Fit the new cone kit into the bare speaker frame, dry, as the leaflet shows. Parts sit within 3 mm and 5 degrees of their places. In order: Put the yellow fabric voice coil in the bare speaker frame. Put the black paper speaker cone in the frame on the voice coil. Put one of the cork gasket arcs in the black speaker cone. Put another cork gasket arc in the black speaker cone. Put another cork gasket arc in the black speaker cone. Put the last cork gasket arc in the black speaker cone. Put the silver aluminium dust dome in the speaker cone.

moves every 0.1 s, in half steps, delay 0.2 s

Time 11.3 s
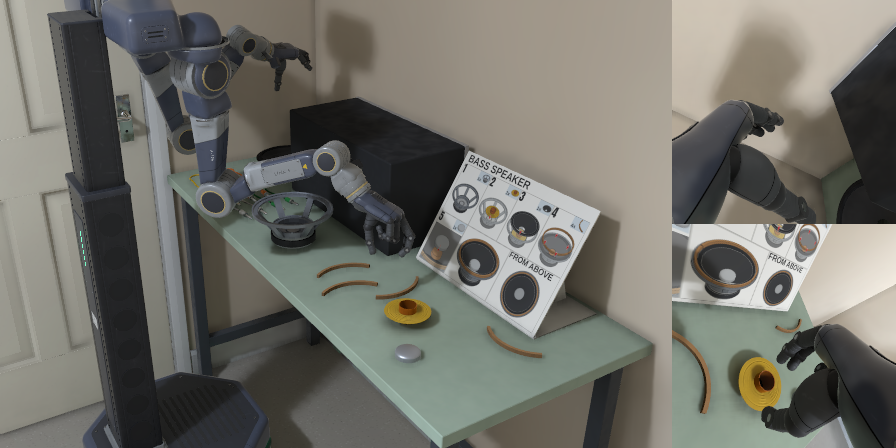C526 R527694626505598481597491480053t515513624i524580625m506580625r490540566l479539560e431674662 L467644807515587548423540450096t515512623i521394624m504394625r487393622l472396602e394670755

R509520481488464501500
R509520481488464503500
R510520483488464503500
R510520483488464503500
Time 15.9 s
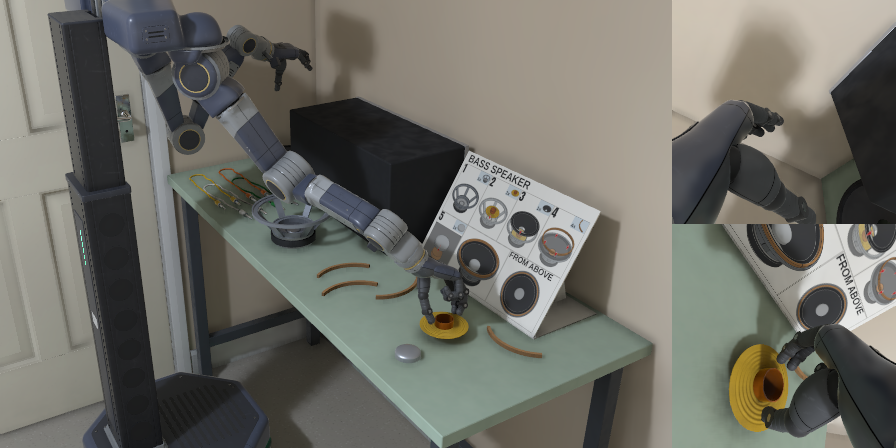C526 R555718598519593469586500551053t515513624i524580625m506580625r490540566l479539560e471660651 L467644807514587548423540450096t515512623i521394624m504394625r487393622l472396602e394670755

hold
R498498501
hold
Rt500505500i500496500m500496500
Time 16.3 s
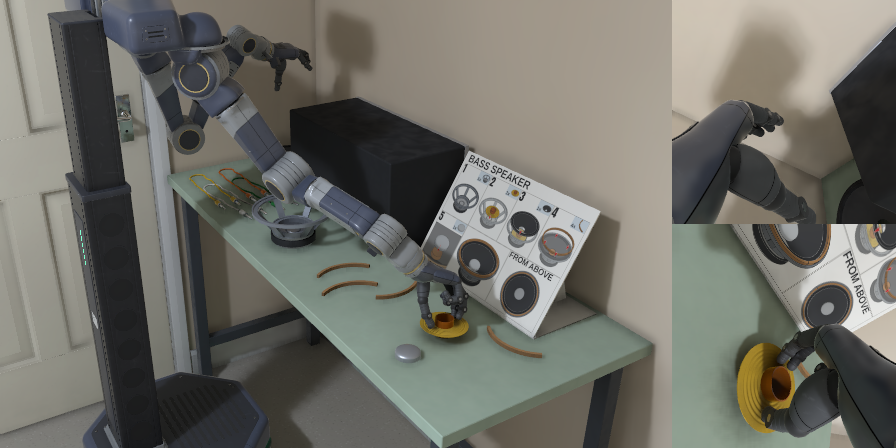C526 R555719598519593469586500551053t515513624i523581625m506580625r490540566l479539560e471660651 L467644807515587548423540450096t515512623i521394624m504394625r487393622l472396602e394670755

Rt500506500i500495500
Rm500496500
Rt500504500i500495500m500496500
Rt500504500i500495500m500496500
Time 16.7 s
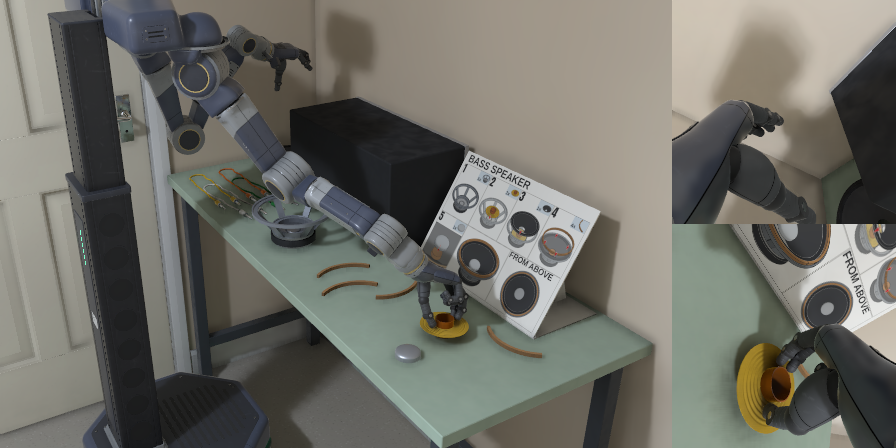C526 R555719598519593469586500551044t515518624i523577625m506576625r490540566l479539560e471660651 L467644807514587548423540450096t515512623i521394624m504394625r487393622l472396602e394670755

Rt500504500i500495500m500496500
Rt500504500i500495500m500496500
Rt500499500i500495500m500496500
Rt500502500i500498500m501500500
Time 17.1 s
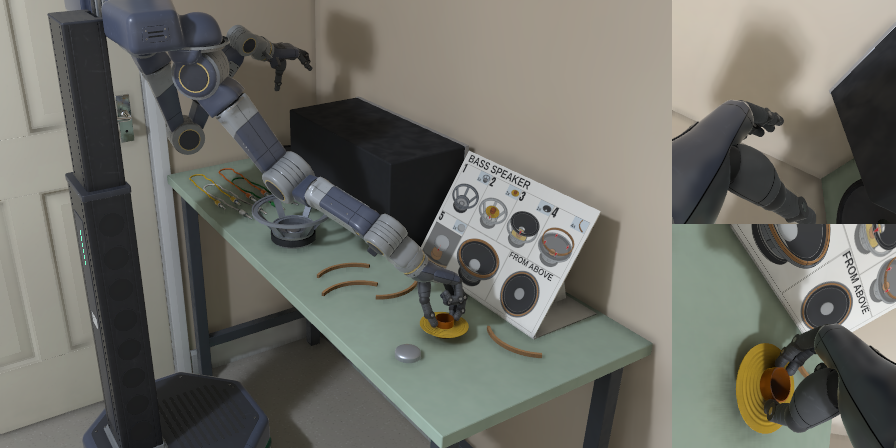C526 R555719598519593469586499551037t515521625i523573626m506572625r490540566l479539560e471660651 L467644807515587548423540450096t515512623i521394624m504394625r487393622l472396602e394670755

Rt500507498i500497499m500499499r500500498l500500498
Rt501512498i500496499m500498499r500500497
Rm500496499l501500497
Ri500494499m500495499r500500497
